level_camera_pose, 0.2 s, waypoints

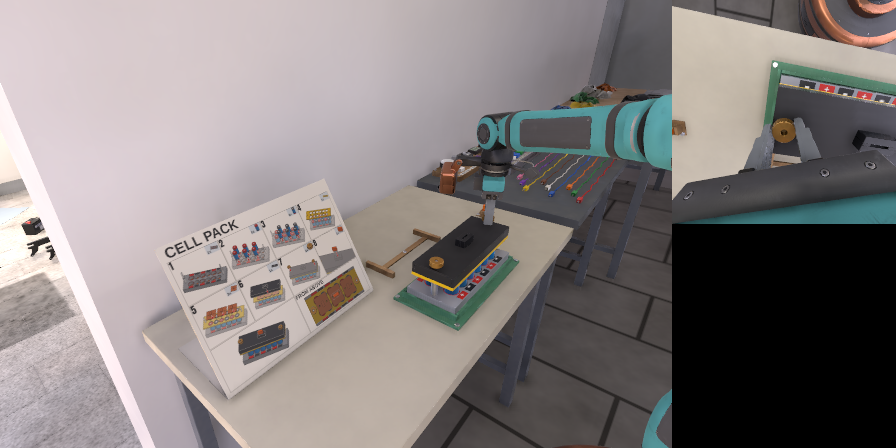R 374 477 913, 1 100 -1, -33 0 -94, 29. Base. Camera 605, -2 46 89, 100 5 0
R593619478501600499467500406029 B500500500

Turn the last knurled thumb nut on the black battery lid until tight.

R593619479500600499419500441000
